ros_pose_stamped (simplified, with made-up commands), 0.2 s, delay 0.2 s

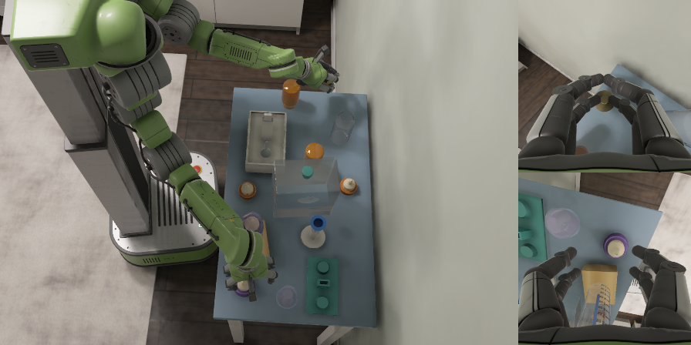R 318 -512 99, 7 -4 -100, -100 -6 -6, 80, tips 18 -48 147, 18 48 147, -18 48 147, -18 -48 147. L 639 85 108, 69 21 -69, 39 -91 11, 0, tips 18 5 146, 18 -8 146, -18 -12 146, -18 13 146. Base. Camera 286 -808 1407, 6 41 -91, 99 -12 1
right_pose: {position: {x: 0.3178, y: -0.5117, z: 0.0990}, orientation: {x: -0.726, y: 0.687, z: -0.037, w: 0.009}}
right_gripper: {position: 0.0795}
right_thumb: {thumb_x: 0.0184, thumb_y: -0.0477, thumb_z: 0.1470}
right_index: {index_x: 0.0184, index_y: 0.0478, index_z: 0.1469}
right_middle: {middle_x: -0.0184, middle_y: 0.0479, middle_z: 0.1469}
right_ring: {ring_x: -0.0184, ring_y: -0.0478, ring_z: 0.1469}
left_pose: {position: {x: 0.6393, y: 0.0846, z: 0.1083}, orientation: {x: -0.894, y: -0.208, z: -0.395, w: 0.028}}
left_gripper: {position: 0.0000}
left_thumb: {thumb_x: 0.0184, thumb_y: 0.0045, thumb_z: 0.1456}
left_index: {index_x: 0.0184, index_y: -0.0084, index_z: 0.1461}
left_middle: {middle_x: -0.0184, middle_y: -0.0124, middle_z: 0.1463}
left_ring: {ring_x: -0.0184, ring_y: 0.0129, ring_z: 0.1462}
base: {forward: 0.0000, left: 0.0000, turn_left: 0.000}

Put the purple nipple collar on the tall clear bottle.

right_pose: {position: {x: 0.2984, y: -0.5077, z: 0.0868}, orientation: {x: -0.778, y: 0.628, z: 0.000, w: -0.002}}
right_gripper: {position: 0.0801}
right_thumb: {thumb_x: 0.0184, thumb_y: -0.0475, thumb_z: 0.1470}
right_index: {index_x: 0.0184, index_y: 0.0484, index_z: 0.1470}
right_middle: {middle_x: -0.0184, middle_y: 0.0484, middle_z: 0.1470}
right_ring: {ring_x: -0.0184, ring_y: -0.0483, ring_z: 0.1470}
left_pose: {position: {x: 0.6393, y: 0.0848, z: 0.1080}, orientation: {x: -0.894, y: -0.209, z: -0.395, w: 0.028}}
left_thumb: {thumb_x: 0.0184, thumb_y: 0.0015, thumb_z: 0.1448}
left_index: {index_x: 0.0184, index_y: -0.0045, index_z: 0.1445}
left_middle: {middle_x: -0.0184, middle_y: -0.0078, middle_z: 0.1448}
left_ring: {ring_x: -0.0184, ring_y: 0.0084, ring_z: 0.1447}
base: {forward: 0.0000, left: -0.0001, turn_left: 0.000}
